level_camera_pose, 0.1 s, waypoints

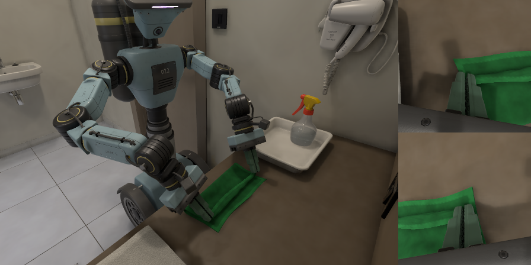R 9 453 364, 56 81 -15, -58 26 -77, 3. L 168 450 536, 25 84 -49, -89 0 -45, 2. Camera 1239, -1 50 87, 100 3 0
R502613341556581485442526423003 L542612384525584451411500455002

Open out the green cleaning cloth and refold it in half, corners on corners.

R502613341556581485442526423005 L542611384526584452411501454004
